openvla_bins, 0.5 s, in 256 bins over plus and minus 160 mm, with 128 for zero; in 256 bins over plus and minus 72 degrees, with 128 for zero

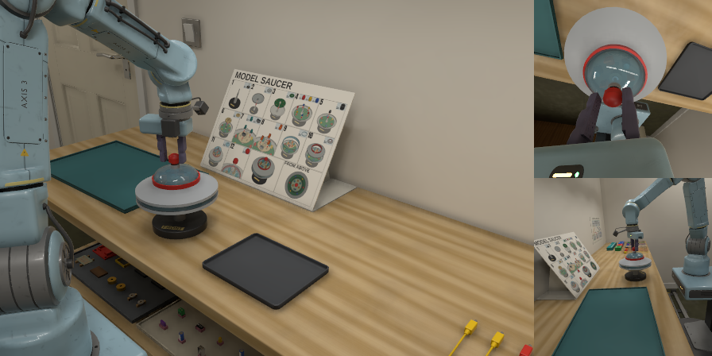R -186 -45 1037, 1 91 41, 97 9 -22, 32. Base. Camera 552, 0 -91 -41

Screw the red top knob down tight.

127 124 137 128 41 89 113 128 128 128
